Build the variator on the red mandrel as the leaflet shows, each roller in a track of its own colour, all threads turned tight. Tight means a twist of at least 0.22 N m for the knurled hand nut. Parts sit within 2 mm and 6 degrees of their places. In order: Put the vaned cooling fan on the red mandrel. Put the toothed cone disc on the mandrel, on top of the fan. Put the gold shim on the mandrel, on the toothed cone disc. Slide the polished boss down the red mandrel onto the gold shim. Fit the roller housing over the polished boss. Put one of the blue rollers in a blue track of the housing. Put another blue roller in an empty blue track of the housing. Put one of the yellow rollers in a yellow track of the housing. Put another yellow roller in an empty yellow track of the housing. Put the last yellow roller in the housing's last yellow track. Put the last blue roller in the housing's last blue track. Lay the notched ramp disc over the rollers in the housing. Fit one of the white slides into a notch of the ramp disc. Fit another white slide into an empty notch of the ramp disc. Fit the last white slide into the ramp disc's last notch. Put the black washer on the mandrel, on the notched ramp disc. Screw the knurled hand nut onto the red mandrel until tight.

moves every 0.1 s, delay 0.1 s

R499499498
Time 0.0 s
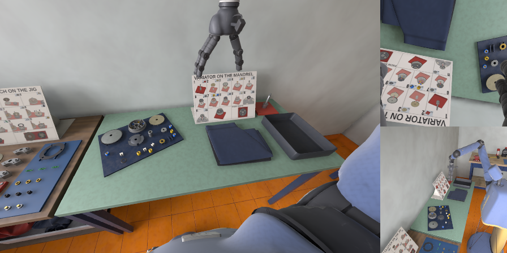C544 R528542380500600500404500470152t500408677i515590678m485590678e620447318

B499498504
B497491516
R500498499 B494482532
B492474547
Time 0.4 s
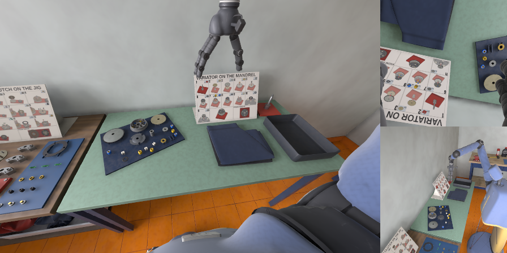C543 R528542380500600500404500470152t500408677i515590678m485590678e621448317

B490467558
R499499499 B488462567
B487459573
B488459572
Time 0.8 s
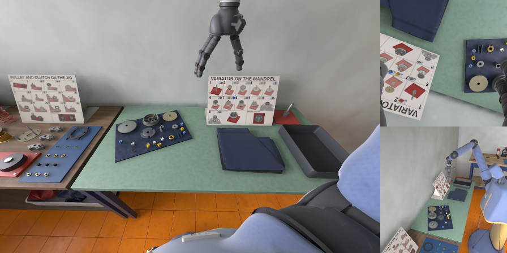C544 R528542380500600499404500470152t500408677i515590678m485590678e620448315

B489461569
B490465561
B491472550
B493480536
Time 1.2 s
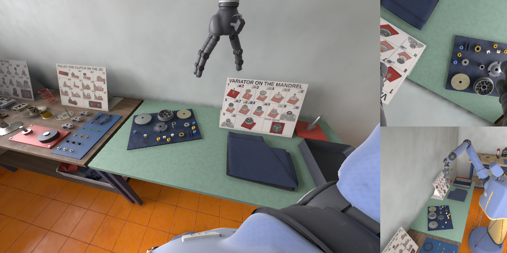C544 R528542380500600499404500470152t500408677i515590678m485590678e619447316

B496489519
hold
hold
hold
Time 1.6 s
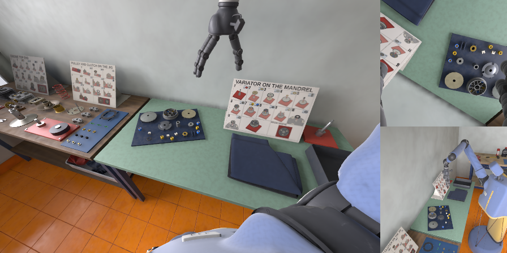C544 R528542380500600500404500470152t500408677i515590678m485590678e619447318

hold
hold
B501503496
B504511484
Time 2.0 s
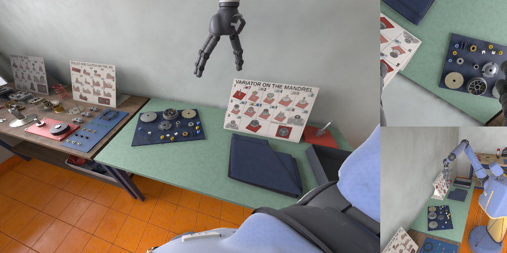C544 R528542380500600499404500470152t500408677i515590678m485590678e619447318

B508521468
B512531453
B516539442
B519545432
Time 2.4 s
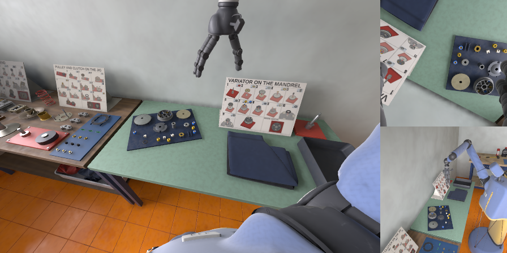C544 R527542380500600499404500470152t500408677i515590678m485590678e618447321

B520548427
B520548427
B519546431
B517541437
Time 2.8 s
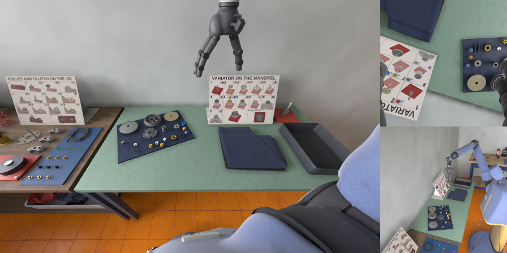C543 R528542380500600500404500470152t500408677i515590678m485590678e620447321

B514534449
B510525463
B505514479
hold
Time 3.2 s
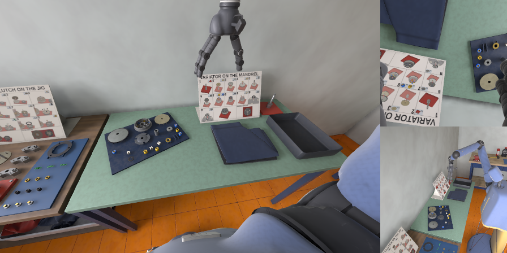C544 R529542380500600499404500470152t500408677i515590678m485590678e621448319

hold
hold
hold
hold
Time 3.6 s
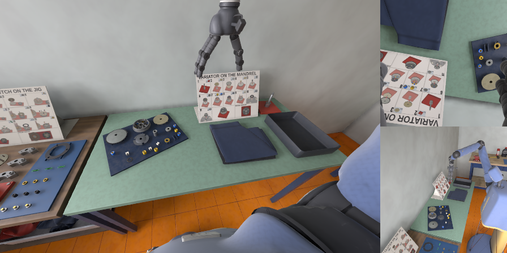C544 R528542380500600499404499470152t500408677i515590678m485590678e620448318

hold
hold
hold
R499498498
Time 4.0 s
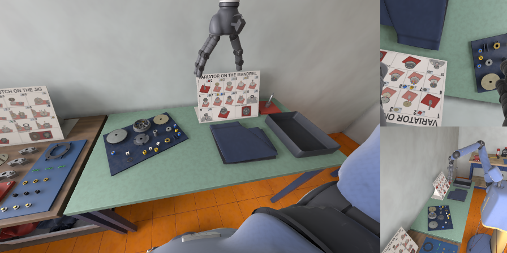C544 R528542380500600500404500470152t500408677i515590678m485590678e620447318

R499495498e501499501
R499492499e501495502
R499488499e501491502
R499485498e502488502
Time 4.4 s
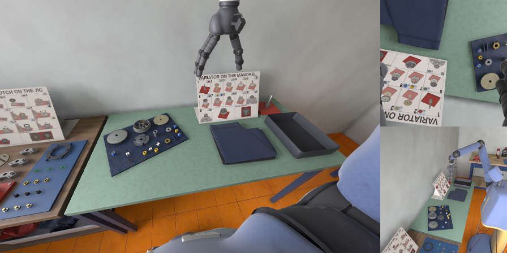C544 R528542380500600500404500470152t500408677i515590678m485590678e619448318

R499482498e502485502
R499479498e502482502
R499476499e501479501
R499473499e500478500
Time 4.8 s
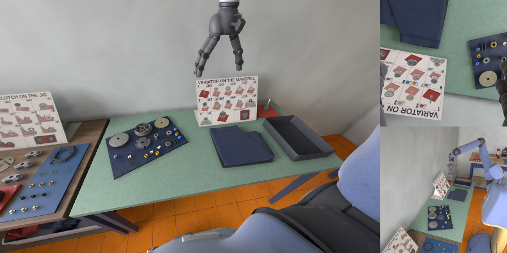C544 R528542380500600500404500470152t500408677i515590678m485590678e619449318

R499472498e500478499
R499473498e501479499
R499476498e501480501
R499478499e501480502
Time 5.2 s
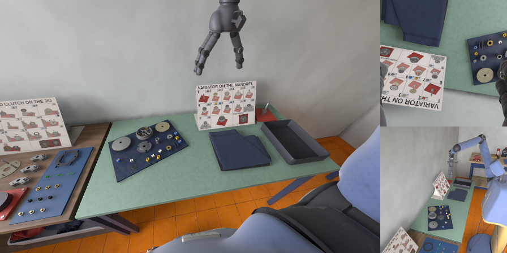C544 R528540380500600500405500470152t500408677i515590678m485590678e619448317

R499478499e501480502
R499477498e502480501
R499476498e502480501
R500477498e502481502
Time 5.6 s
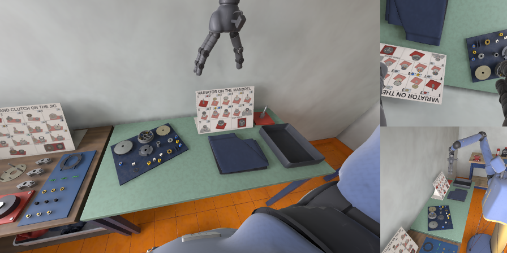C544 R528540380500600500404500470152t500408677i515590678m485590678e619448317

R499477498e501480501
R499478498e501481501
R499478498e501481501
R499479498e502482502
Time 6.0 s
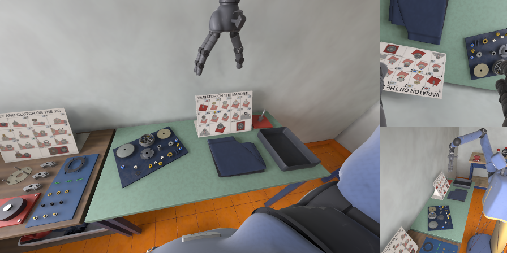C544 R528540380500600500404500470152t500408677i515590678m485590678e619447317

R499478499e502481502
R499478499e502481502
R499476498e501480501
R499477498e501481501
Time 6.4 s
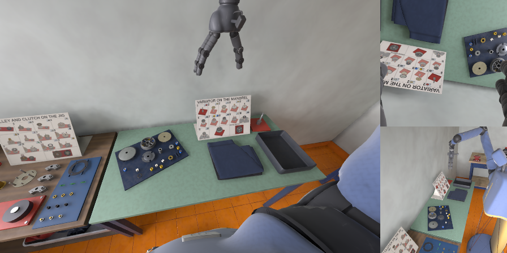C544 R528540380500600500404500470152t500408677i515590678m485590678e619448317

R499479498e502482502
R499478498e502481502
R499478498e502480502
R499476498e501479501
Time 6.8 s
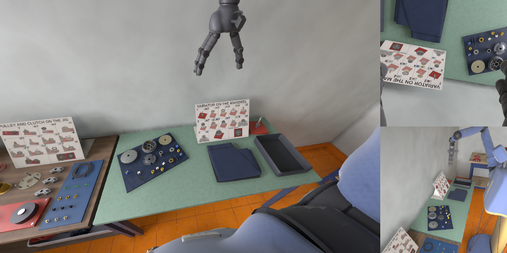C544 R528540380500600500404500470152t500408677i515590678m485590678e619448317

R499477498e502480502
R499476499e502480502
R499476498e502480502
R499476498e501480501
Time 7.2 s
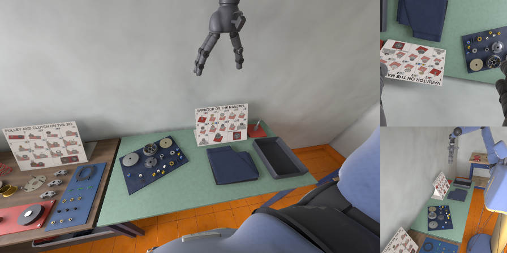C544 R528540380500600500404500470152t500408677i515590678m485590678e619448317

R499476498e501480501
R499478498e501481501
R499478498e501481501
R499479498e502481502
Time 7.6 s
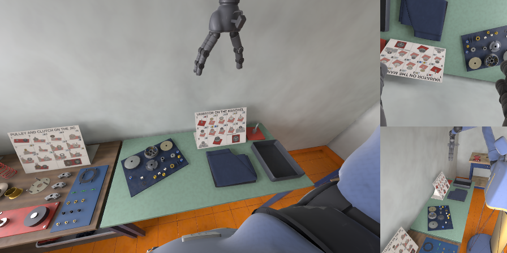C544 R528540380500600499404500470152t500408677i515590678m485590678e619448317

R499478498e502480502
R499477498e502480502
R499475498e501480501
R499476498e501481501
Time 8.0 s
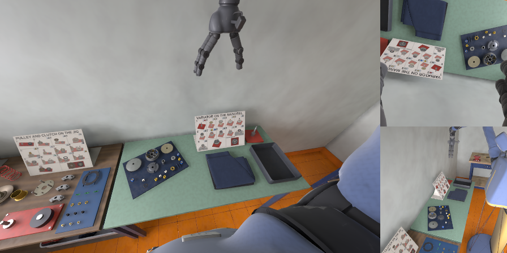C544 R528540380500600499404500470152t500408677i515590678m485590678e619448317

R499479498e501482502
R499479498e502481502
R499481498e502482503
R499484498e503484504
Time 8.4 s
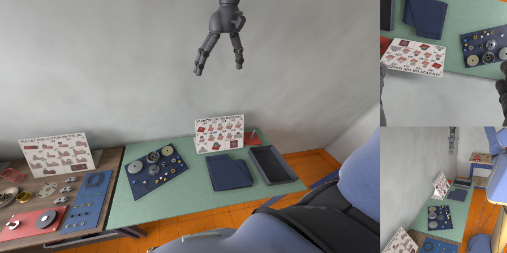C544 R528541380500600500404500470152t500408677i515590678m485590678e619448317

R499487499e503488504
R499490499e502493503
R499494498
hold
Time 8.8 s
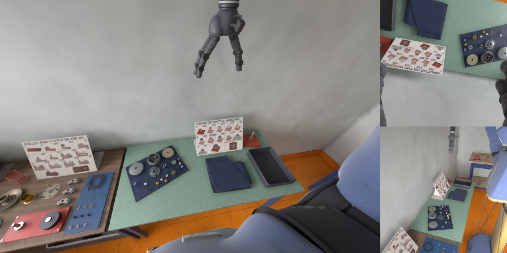C544 R528542380500600499404500470152t500408677i515590678m485590678e619448318

hold
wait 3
R500498499
R501498499
R502497499
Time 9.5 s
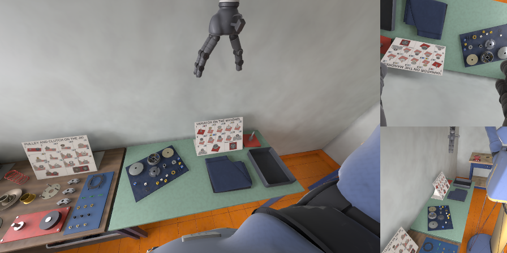C544 R528542380500600500404500470152t500408677i515590678m485590678e619447318

R504497499501500501500
R505497499e509502495
R507497499e508501494
R507496499500500501500e508502494
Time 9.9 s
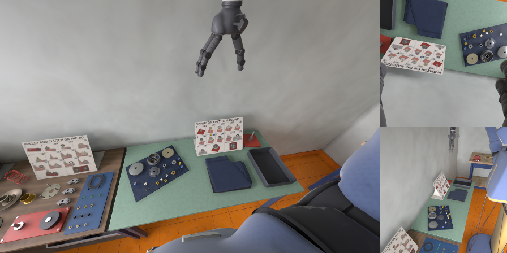C544 R530542380499600500404499470152t500408677i515590678m485590678e622448316

R508496500501501502500e511504494
R510496500501501502500e513504493
R511496500501500502500e513504492
R512497500501500502500e513504491
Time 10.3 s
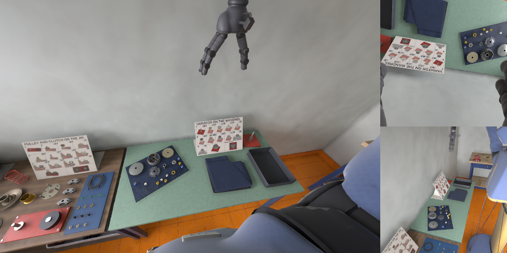C544 R534541381496600501404497471152t500408677i515590678m485590678e625448313

R513496500501500502500e514505490
R514495500501500502500e515505489
R515497500501500503500e516506489
R515497500501500503500e518507488
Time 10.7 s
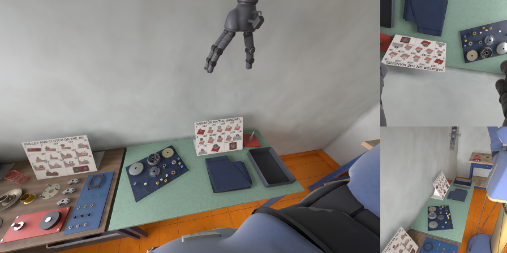C544 R539540382493600502405494471152t500408677i515590678m485590678e630450309

R517497500501500503500e518508488
R517497500502500503500e519509487
R517497499502500503500e520509486
R518498499502500504500e520511486
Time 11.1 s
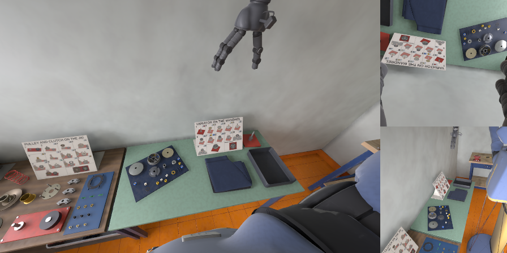C544 R546539383488599503405489471152t500408677i515590678m485590678e638452303

R518499499501500504500e521512485
R518500499501499504500e520512485
R518499499502499504500e521513485
R519500498502499505500e522515485
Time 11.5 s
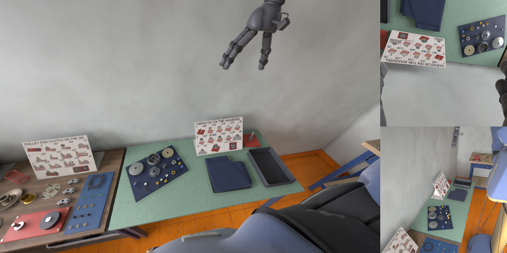C544 R554539384482598505406484470152t500408677i515590678m485590678e645456296

R518502498502499505500e522517484
R518503498502499505500e522518485
R518503498502499505500e522519485
R517503498502499506500e523521485
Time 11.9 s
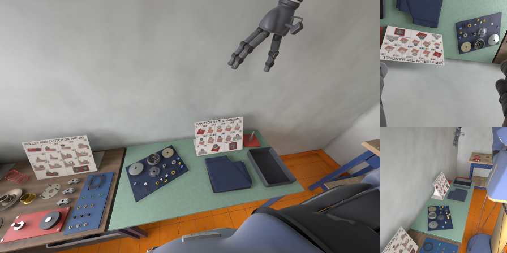C543 R562540384474596507408478468152t500408677i515590678m485590678e654462290

R515505498502498506500e522522486
R515506497502498506500e522524487
R513507498502497506500e521524488
R512507498503497506500e521526488
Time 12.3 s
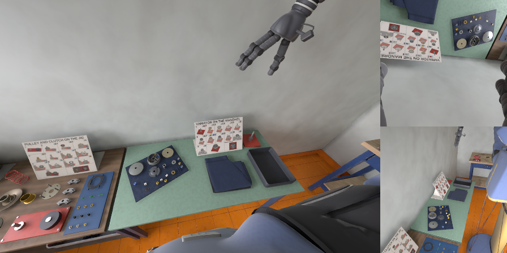C543 R569543384465593509411470465152t500408677i515590678m485590678e663471284

R511508498503497507500e521528488
R509509497503497507500e520529489
R508511497502496507500e519530491
R506513498503496507500e518532493
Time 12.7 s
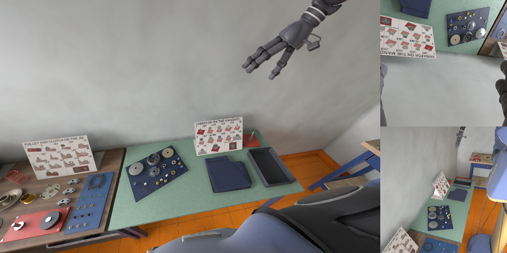C543 R574547384455589510416463460152t500408677i515590678m485590678e671482279

R504514499503496507500e518533494
R501516499503495507500e518535497
R499519499503494508500e517538499
R497523499503494508500e516540500
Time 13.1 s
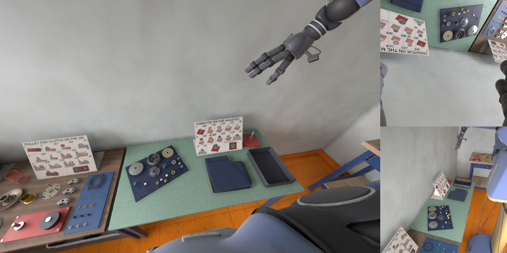C543 R575553384445583510424456453152t500408677i515590678m485590678e678494277

R495526499503493507500e514542505
R492531500503493506500e512544509
R489536502502494506500e511547512
R487539502500495506500e508546515
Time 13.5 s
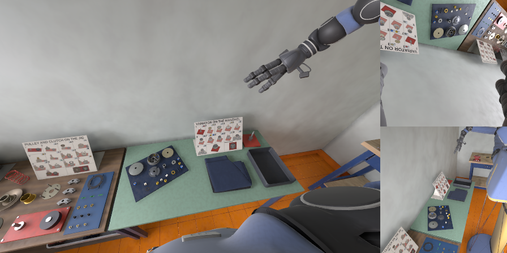C543 R573564384436576508434450443152t500408677i515590678m485590678e683512279

R485540503499497504500e505542517
R482544503499498503500e501541519
R479545503498499502500e500540520
R477546502497499501500e498539523
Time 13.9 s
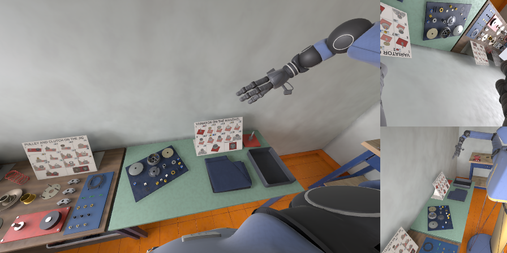C543 R567582386430571504441445440152t500408677i515590678m485590678e686531287

R475546502497499500500e496537525
R472546501497499500500
R469545499497499499500
R468542498497498498500e489530528
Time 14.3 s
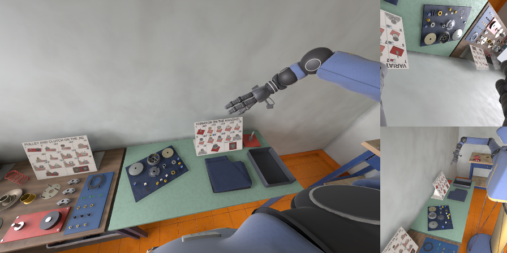C544 R557602387429570499443441442152t500408677i515590678m485590678e683548298

R466541496497498498500e487527529
R461543495497497497500e483526533
R458543493498496496500e480526537
R463536493499495496500e481522531
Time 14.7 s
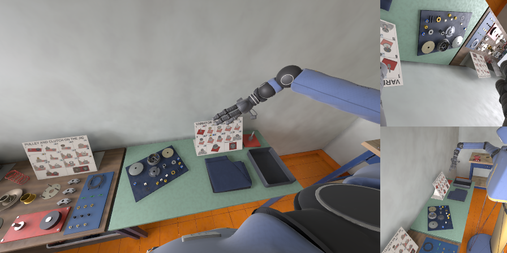C543 R543620386430571493444440443152t500408677i515590678m485590678e677561311

R463535490499495496500e480519531
R463532489499495495500e478516532
R464529488500495495500e477513532
R465529487500494494500e476513531
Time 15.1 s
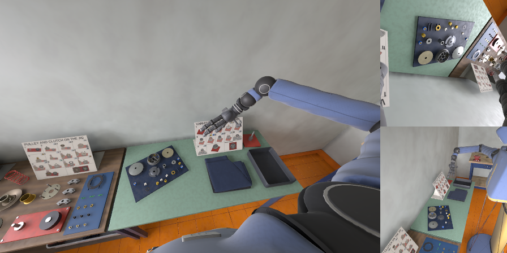C544 R529635383435575487445442440152t500408677i515590678m485590678e668569325

R468527487501494494500e475509531
R469526487502494494500e474505531
R471525487502493493500e474503530
R473523487502493493500e472502530
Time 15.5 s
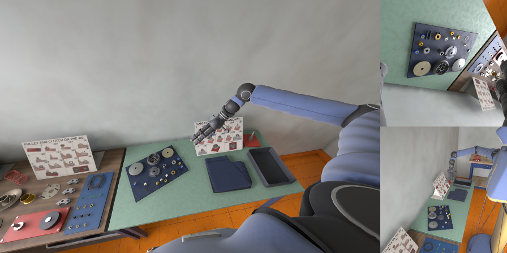C544 R515647378443580482446447435152t500408677i515590678m485590678e658573338

R476521488502493493500e474500527
R479520488503494493500e473499526
R481519488504494493500e473496525
R482517489504493493500e472495525
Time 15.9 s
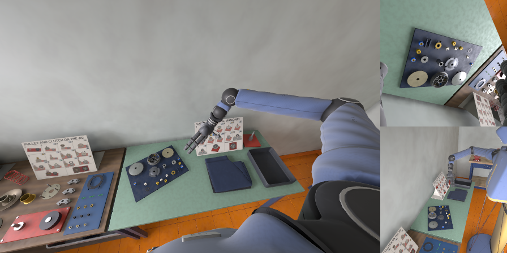C544 R506657373453586479448454428152t500408677i515590678m485590678e646574350

R485515491504493493500e474492523
R487515491504494492500e474492522
R490514492504494492500e475492520
R492514493504494493500e474491519
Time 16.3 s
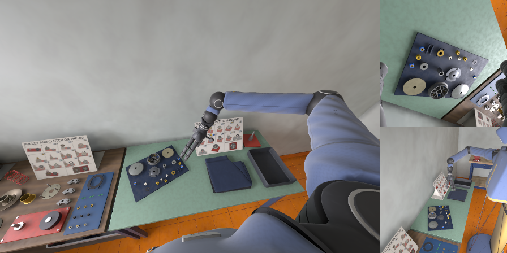C544 R500665369464591480451463421152t500408677i515590678m485590678e634571361

R493512495505494493500e475489518
R495511495505494493500e475489517
R496509496505494493500e478488515
R498508498505495494500e479488513
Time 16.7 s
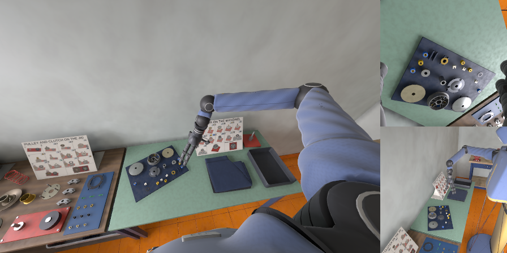C544 R498671367475595483455473415152t500408677i515590678m485590678e624566368

R498507498505495494500e480489512
R500507499504495494500e481489511
R500505500504495494500e482490510
R501505501504496494500e484490509
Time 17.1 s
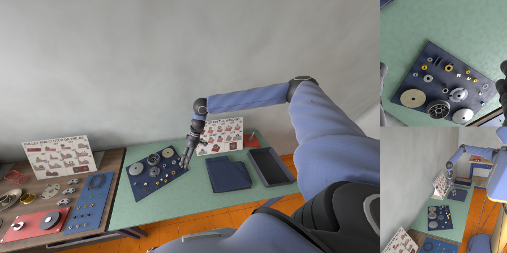C544 R498675367484598488460482410152t500408677i515590678m485590678e615561374

R502504501504496495500e483490508
R502503501504497495500e486490507
R502502501504497496500
R502502501504497496500e489492505
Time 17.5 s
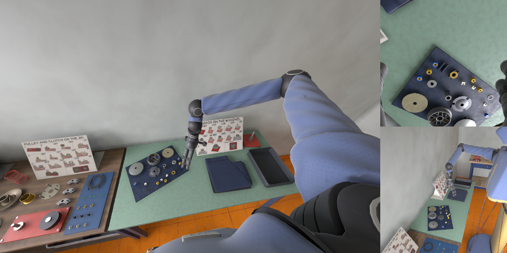C544 R499678368491599493464490407152t500408677i515590678m485590678e608557377

R502502502503497496500
R501500502503498496500e489491505
R501500501503498497500
R501499501502498498500e495494502
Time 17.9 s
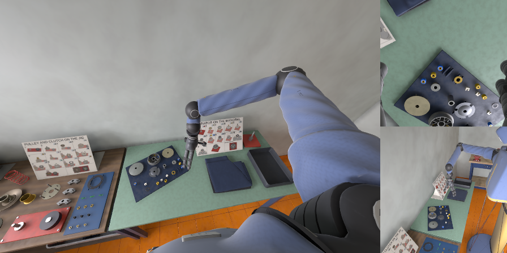C544 R500679370497600497467496406152t500408677i515590678m485590678e603554380

R502500500501498498500
R501500500501499498500
R500499500
R500499500501500499500
